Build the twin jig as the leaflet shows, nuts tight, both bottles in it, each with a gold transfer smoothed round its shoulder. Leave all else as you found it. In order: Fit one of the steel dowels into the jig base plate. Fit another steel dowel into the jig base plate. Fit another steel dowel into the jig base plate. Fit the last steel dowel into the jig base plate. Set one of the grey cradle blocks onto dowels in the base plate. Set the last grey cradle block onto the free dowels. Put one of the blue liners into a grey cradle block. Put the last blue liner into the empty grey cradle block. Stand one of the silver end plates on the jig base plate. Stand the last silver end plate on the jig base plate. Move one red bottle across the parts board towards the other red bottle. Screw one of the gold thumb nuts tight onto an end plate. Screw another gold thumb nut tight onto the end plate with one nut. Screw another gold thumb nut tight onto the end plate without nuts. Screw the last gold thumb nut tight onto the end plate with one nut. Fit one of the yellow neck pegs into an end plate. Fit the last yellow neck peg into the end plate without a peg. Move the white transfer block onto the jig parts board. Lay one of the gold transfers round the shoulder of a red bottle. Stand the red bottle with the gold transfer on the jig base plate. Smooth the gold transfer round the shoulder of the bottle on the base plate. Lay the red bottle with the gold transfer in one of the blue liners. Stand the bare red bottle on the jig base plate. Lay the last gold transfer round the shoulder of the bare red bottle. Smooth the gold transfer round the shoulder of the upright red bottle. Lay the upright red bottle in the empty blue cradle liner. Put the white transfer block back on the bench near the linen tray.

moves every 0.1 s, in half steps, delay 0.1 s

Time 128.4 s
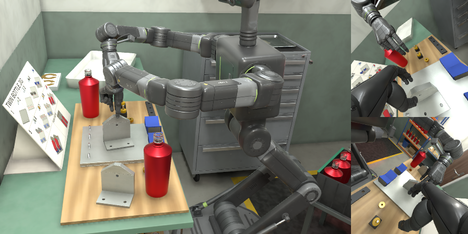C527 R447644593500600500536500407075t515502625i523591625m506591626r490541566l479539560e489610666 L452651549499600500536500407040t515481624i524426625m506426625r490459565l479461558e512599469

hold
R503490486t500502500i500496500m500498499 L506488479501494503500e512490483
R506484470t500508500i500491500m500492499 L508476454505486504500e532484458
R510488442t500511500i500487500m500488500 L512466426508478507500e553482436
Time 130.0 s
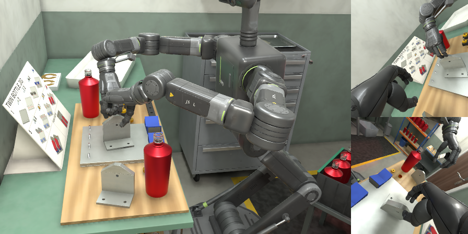C527 R452650548500600500535500406030t515525624i523570625m506570625r490540566l479539559e478611636 L462626484469594512584533456040t515481624i524426625m506426625r490460566l478461560e568600433

Rm500501500 L516464410507470511500
L515472431507476509500
R501498503 L511482453504484506500
L504492478501492503500
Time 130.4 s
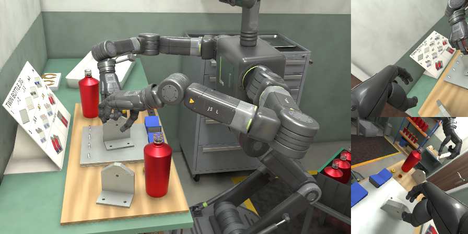C527 R452650548500600500535500406033t515523625i523571626m507571625r490540566l479539560e478611636 L464619466460591511588542476040t515481624i524426625m506426625r490460566l478461560e578603432

L502496494
hold
hold
hold
hold
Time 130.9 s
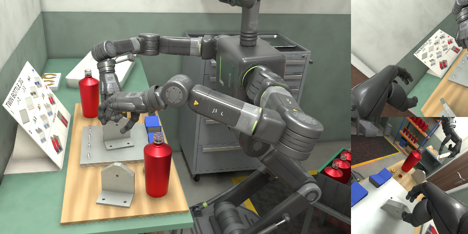C527 R452650548500600500535500406033t515523625i523571626m507571625r490540566l479539560e478611636 L465619464459591510588542478040t515481624i524426625m506426625r490460566l478461560e578603432

L501496504
R501498504 L500496506
hold
hold
hold
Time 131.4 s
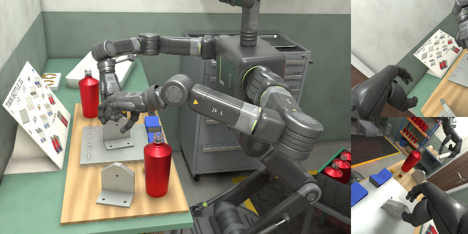C527 R452650548500600500535500406033t515523625i523571626m507571625r490540566l479539560e478611637 L464619465459591510588542478040t515481624i524426625m506426625r490460566l478461560e578603432

R503516503
R503534503499502502500
R501540504
R499536504
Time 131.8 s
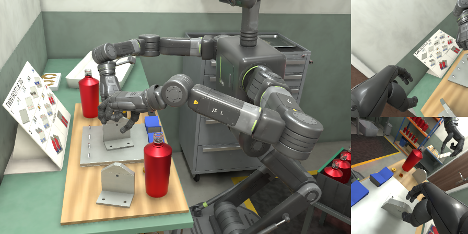C527 R452655548500600500534500406033t515523625i523571626m507571625r490540566l479539560e478614637 L464619465459591510588542478040t515481624i524426625m506426625r490460566l478461560e578603432

R501532503
R502528501
R501516503
R501504503
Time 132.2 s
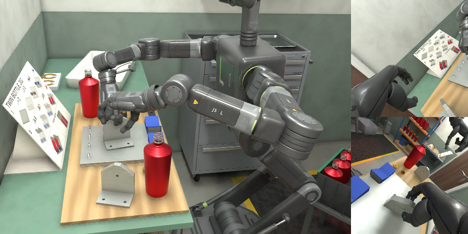C527 R452662548500600500534500406033t515523625i523571626m507571625r490540566l479539560e478618637 L464619465459591510588542478040t515481624i524426625m506426625r490460566l478461560e578603432

hold
hold
Rt500506500i500494500m500495500
hold
Rt500506500i500494500m500495500
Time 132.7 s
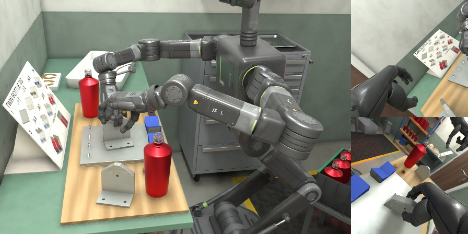C527 R452662549500600500534500406025t515527625i523567626m507567626r490540566l479539560e478618637 L464619465459591510588542478040t515481624i524426625m506426625r490460566l478461560e578603432

Rt500505500i500494500m500494500
Rt500505500i500494500m500495500
Rt500505500i500494500m500494500
Rt500505500i500498500m500497500
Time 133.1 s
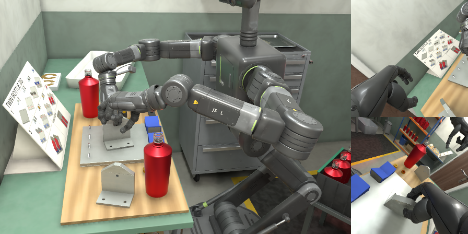C527 R452662548500600500534500406014t515532625i524561626m507562626r490540566l479539560e478618637 L464619464459591510588542478040t515481624i524426625m506426625r490460566l478461560e578603432

Rt500505499i500496499m500497499
Rt501516494i499490496m499493496r500500498l500500498
Rt503526489i498485494m499487493r500500497
Rt503529487i497484494m499486493r500500497l501500497
Rr500500497 L503496503
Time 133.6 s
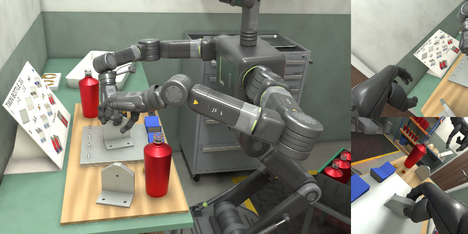C527 R452662548500600500534500406010t515535624i524560626m507560625r490540564l479539558e478618637 L464619465459591510588542478040t515481624i524426625m506426625r490460566l478461560e578603432

Rr500500497l501500497
Rt503527488i497484494r500500497
Rr500500497l500500498
R501486503r500500497l500500498
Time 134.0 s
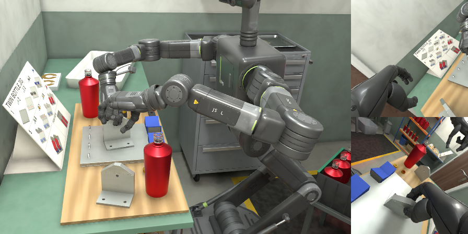C527 R452662548500600500534500406010t515535624i524560626m507560625r490540560l479539555e478618637 L464619465459591510588542478040t515481624i524426625m506426625r490460566l478461560e578603432

R501466503
R501450503500508500500r500501498l500501498e498468506
R501450503500522500500 Le501494503
R498460506499532502500
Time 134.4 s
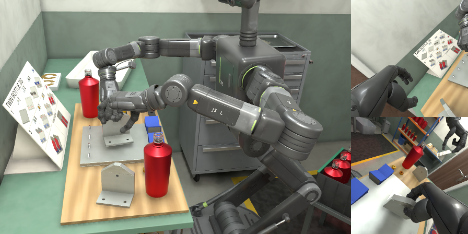C527 R452655549500600500527500404010t515535624i524560626m507561625r490541558l479540552e478613639 L464619465459591510588542478040t515481624i524426625m506426625r490460566l478461560e578603432

R493474508497536501500i497484493r499501499l500501499
R490490511498538499500
R488494510500538500500
R488494510500538500500t504527488r500501499l500501499 L501498503
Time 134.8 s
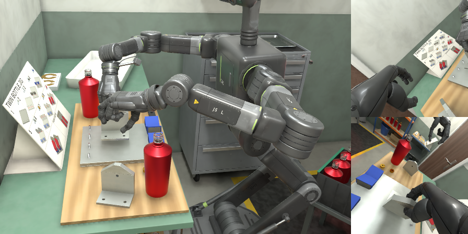C527 R449653550500600500501500400010t515535624i525560626m507561625r490542557l478541551e480610645 L464619465459591510588542478040t515481624i524426625m506426625r490460566l478461560e578602432

R490492511500540500500
R489492513499540502500
R489494513499538502500
R489496513498538499500
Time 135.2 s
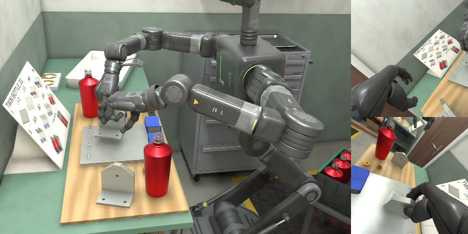C527 R447653552499600500472500404010t515535624i525560626m507561625r490542556l478542551e481607648 L465619465459591510588542478040t515481624i524426625m506426625r490460566l478461560e578602432

R488494510498538499500
R488492510500538500500
R490494511500540500500e500480500
R489494513499540502500e500480500
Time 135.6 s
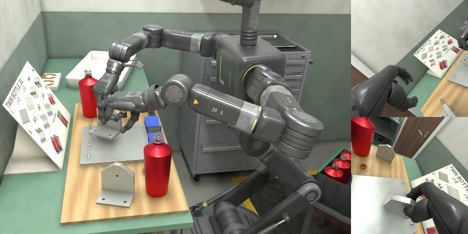C527 R444653554500600500447500415010t515535624i525560626m507561625r490542556l478542551e481604650 L464619465459591510588542478040t515481624i524426625m506426625r490460566l478461560e578602432

R489494513499540502500e500486500
R487494512500538500500e498490493
R488494510500538500500e498490493
R488494510500538500500e497490486
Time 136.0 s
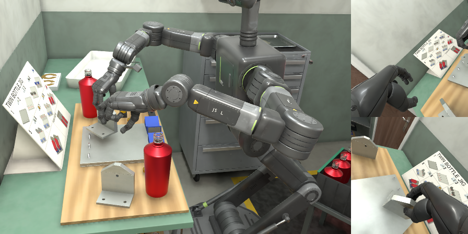C527 R441653557499600500425500434010t515535624i525560626m507561625r490542556l478542551e481602649 L464619465459591510588542478040t515481624i524426625m506426625r490460566l478461560e578603432

R490494511500540500500e497490486
R489494513500540500500
R489494513500540500500
R487494512499538502500
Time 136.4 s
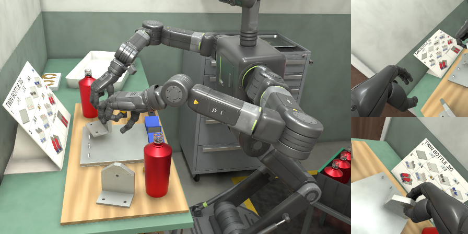C527 R438653559500600501409500458010t515535624i525560626m507561625r490542556l478542551e480600646 L464619465459591510588542478040t515481624i524426625m506426625r490460566l478461560e578603432

R488494510499536502500
R492496510500530500500
R495502507500520500500
R498504506500512500500
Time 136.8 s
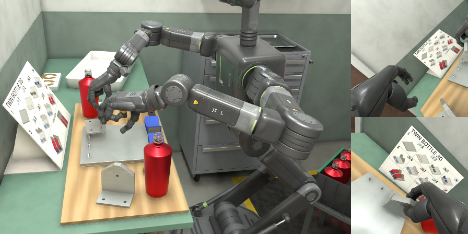C527 R436653560500600501402500479010t515535624i525560625m507561625r490542556l478542551e479600643 L464619465459591510588542478040t515481624i524426625m506426625r490460566l478461560e578603432

hold
R501496503t505527488i496483493r500501500
hold
hold
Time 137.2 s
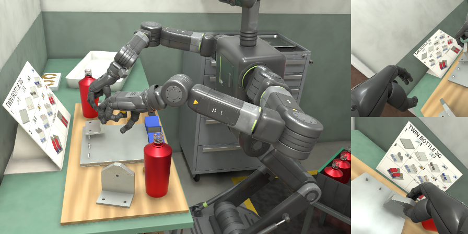C527 R435654560500600501402500481010t516535624i524560626m507560625r490543556l478542551e479601642 L464619465459591510588542478040t515481624i524426625m506426625r490460566l478461560e578603432

hold
hold
hold
R502504505500502506500
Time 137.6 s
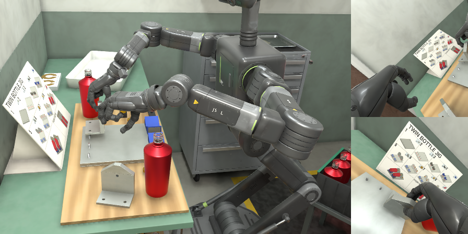C527 R435654560500600501402500481010t516535624i524560626m507560625r490543556l478542551e479601642 L464619465459591510588542478040t515481624i524426625m506426625r490460566l478461560e578603432

R504512506498504510500
R504514506
R503510503e499502497
Re499498497 Le500494500
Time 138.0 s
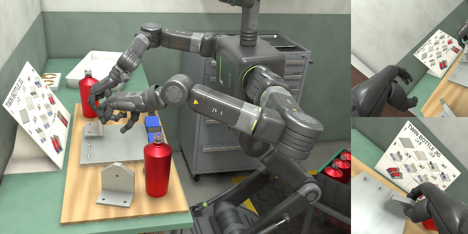C527 R435658561496600500402496483010t516535624i524560626m507560625r490543556l478542551e479603643 L464619465459591510588542478040t515481624i524426625m506426625r490460566l478461560e578603432

hold
hold
hold
R501502503
R501512503
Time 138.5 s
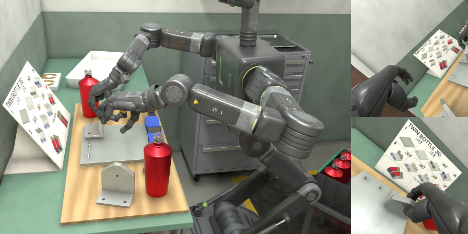C527 R436658561496600500402496483010t516535624i524560626m507560625r490543556l478542551e479603643 L464619465459591510588542478040t515481624i524426625m506426625r490460566l478461560e578602432

R503516503
R503512503
R501504503
hold
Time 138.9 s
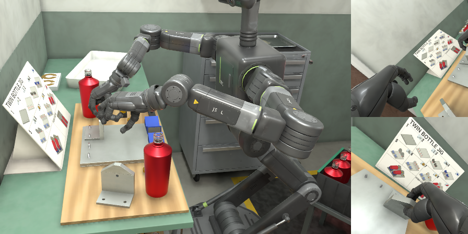C527 R436662561496600500402496483010t516535624i524560626m507560625r490543556l478542551e479605643 L464619465459591510588542478040t515481624i524426625m506426625r490460566l478461560e578602432

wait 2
R501500503t502514495i499491497m499493497
Rt500499500i500499500m500499500
R504498501i500501500m500501500
R504496501t500499500i499502500m500502500
Rt500499500i500502500m500502500
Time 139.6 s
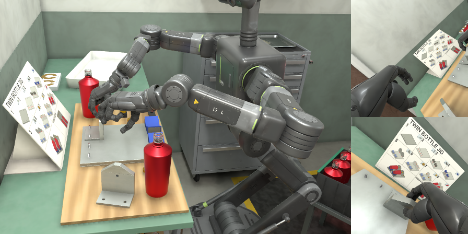C527 R436662561496600500402496483015t516533624i524562626m506562626r490543556l478542551e479605643 L464619465459591510588542478040t515481624i524426625m506426625r490460566l478461560e578602432

R501494503t500498500i500502500m500502500
R501482503t500492500i500507500m500508500r500498503l500498503
R501470503t500487500i500511499m500512499r500497504l500499503
R501462503m500509500r500498506l501498506
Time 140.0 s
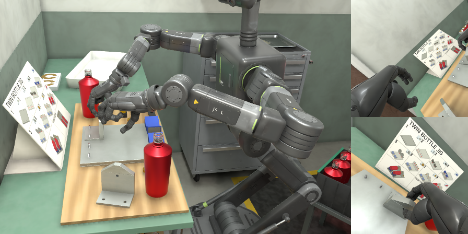C527 R436659561496600500402496483029t515525624i524569626m506570625r490541559l478541553e479603643 L464619465459591510588542478040t515481624i524426625m506426625r490460566l478461560e578602432

R501458503m500504500r500500504l501500504e503472499
R501462503r500500503l500500503
R501470503r500500502l500500502
R503484503r500500502
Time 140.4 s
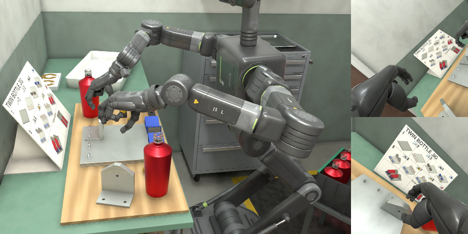C527 R436652561496600500402496483040t515519624i524574625m506574625r490540563l478540557e480599643 L465619465459591510588542478040t515481624i524426625m506426625r490460566l478461560e578602432

Rr500500502
Rr500500502l500500501
hold
R503496503l501499501 Lt500497500i500503500m500503500
R509492512500494500500 L502490505501496498500t500496500i500502500m500502500
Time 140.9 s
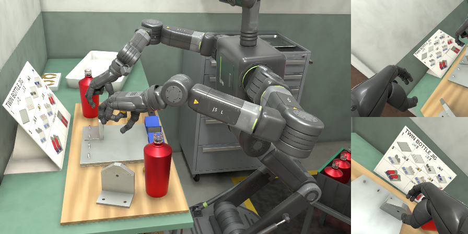C527 R436651561496600500402496483040t515519624i524574625m506574625r490540566l478540559e480599643 L464619465459591510588542478039t515481624i524426625m506427625r490460566l478461560e578602432

R516484525500486500500 L502488505503488497500t501487498i499506499m500506498r500499498l501499498
R527480542500478500500 L501498509504478495500t500499500i500501500m500501500r500499500l501500500
R535480555501472498500 L500514511505470493500t501490498i499506499m500506499r500500499l500500499
R539480561501468498500 L502522513505466491500t500505501i500498501m500498501r500500501l500500501
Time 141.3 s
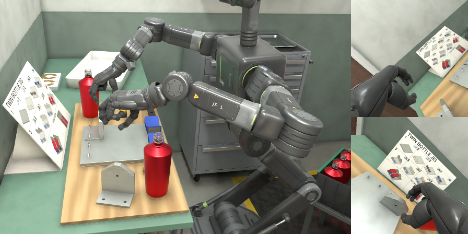C527 R441648569496600500405496468040t515519624i524574625m506574625r490540566l479539559e484598655 L464619465461592507592539492027t515473623i523431625m506431625r490459565l479461559e577601432

R539482561501466498500 L500524513505464491500
R541492562501466498500 L500522511505464491500r500500501
R541506564501466498500 L500524511505464491500
R541524564499466496500 L500522511505464491500
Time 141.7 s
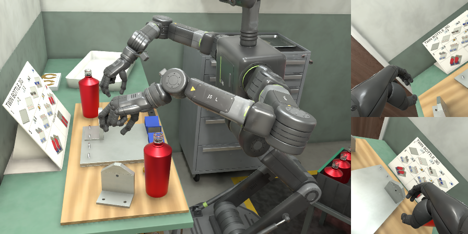C527 R449646582497600500416497446040t515519624i524574625m506574625r490540566l479539559e493600672 L464625467466594501593533518034t515477624i523429626m506429625r490460566l479461560e572600433

R541536562499466496500e556516569 L498522510505464491500
R540540559501468498500e555516560 L498524510505464491500
R535536555501470498500 L500524511505464491500
R527532544501476498500 L501524509505462491500
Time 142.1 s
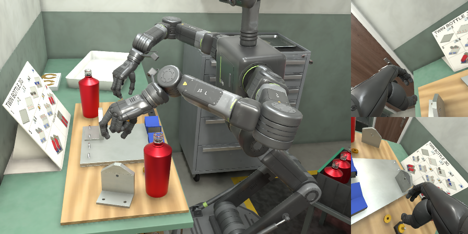C527 R457654594499600500431499428040t515519624i524574625m506574625r490540566l479539559e504604685 L464631469472596497586526543034t515478624i523429626m506429625r490460566l479461560e563598434

R518520528500484500500 L499522508505464491500
R510510514501492498500 L499524508506464489500e449484518
R505502504 L499524508506464489500e448482519
L499522508505464491500
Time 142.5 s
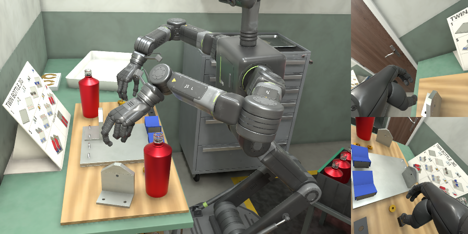C527 R460657598500600500437500423040t515519624i524574625m506574625r490540566l479539559e508605688 L464636471480598495573518566034t515478624i523429626m506429625r490460566l479461560e553595438

L499524508505464491500
L499526508505464491500
L499524508505464491500
L499524508507464492500
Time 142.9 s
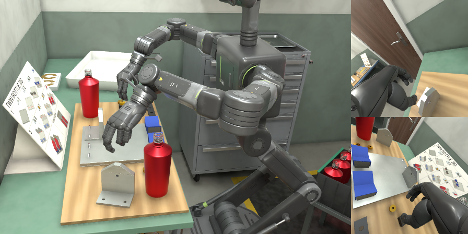C527 R460657598500600500437500423040t515519624i524574625m506574625r490540566l479539559e508605688 L464642472488599495554511583034t515478624i523429626m506429625r490460566l479461560e543594442

L501524509508464490500
L502524507506464489500e459496525
L500522506505466491500
L500522506505466491500
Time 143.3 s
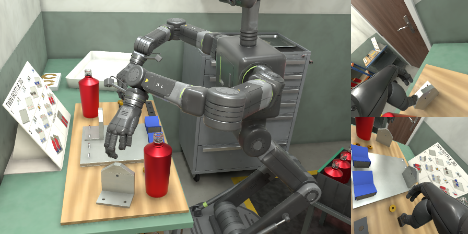C527 R460658598500600500437500423040t515519624i524574625m506574625r490540566l479539559e508605688 L464647474495600498531504595034t515478624i523429626m506429625r490460566l479461560e534595448

L500522506505468491500e465502526
L501524504504478495500e476498519
R502498501 L502524501501488498500e488496510
L503518499e494496506
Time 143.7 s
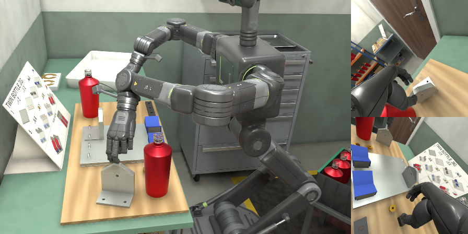C527 R460658598500600500437500423040t515519624i524574625m506574625r490540566l479539559e508605688 L464653475500600500514500599034t515478624i523429626m506429625r490460566l479461560e529595451

L502506501500498500500e497498503
L502500501
hold
hold
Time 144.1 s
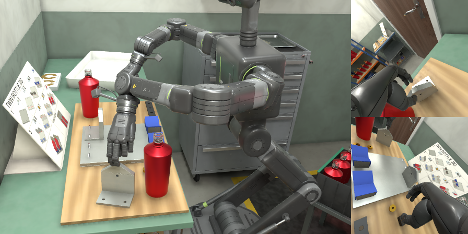C527 R460657598500600500437500423040t515519624i524574625m506574625r490540566l479539559e508605688 L464654475500600500513500599034t515478624i523429626m506429625r490460566l479461560e528595452

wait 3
L503498499
R501498498 L503498497
hold
R503498499
hold
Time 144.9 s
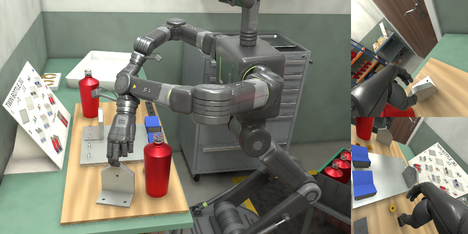C527 R460657597500600500437500423040t515519624i524574625m506574625r490540566l479539559e508605688 L464654475500600500514500599034t515478624i523429626m506429625r490460566l479461560e529595451

hold
L503516499
L503536499
L504542499
L502536501
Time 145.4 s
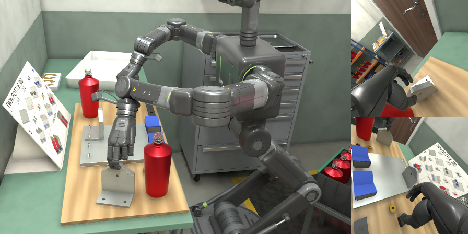C527 R460657598500600500437500423040t515519624i524574625m506574625r490540566l479539559e508605688 L464659474500600500513500599034t515478624i523429626m506429625r490460566l479461560e528598451

L502530501
L502528501
L502516501
hold
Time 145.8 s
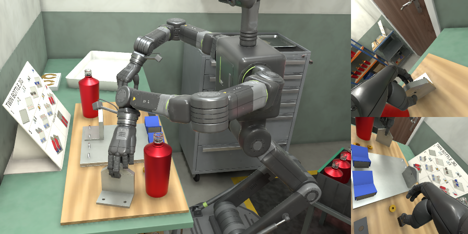C527 R460657598500600500437500423040t515519624i524574625m506574625r490540566l479539559e508605688 L464666475500600500514500599034t515478624i523429626m506429625r490460566l479461560e527601451

L503498499
hold
Lt500497500i500504500m500503500
Lt500495500i500507500m500505500
Lm500505500
Lt500496500i500507499m500505500
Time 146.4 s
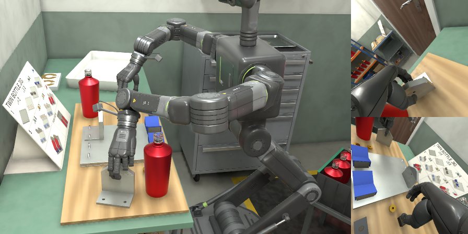C527 R460657598500600500437500423040t515519624i524574625m506574625r490540566l479539559e508605688 L464666475500600500514500599026t515474624i523434626m506432625r490460566l479461560e528601451

Lt500496500i500507499m500505500
Li500506500m500505500
Lt499496500i500504500m500505500
Lt499496500i500499500m500505500
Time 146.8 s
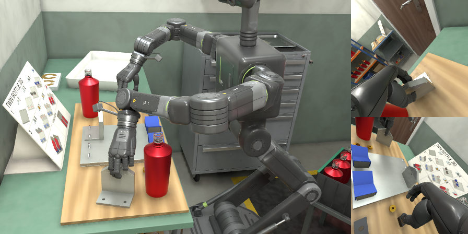C527 R460657598500600500437500423040t515519624i524574625m506574625r490540566l479539559e508605688 L464666474500600500513500599016t516470624i524440626m506438625r490460566l479461560e528601451

Lt500496500m500505500
Lt501495499i499505499m500503499
Lt502485495i499511497m500508496r500500498l500500498
Lt503475490i498515495m499513493r500500497
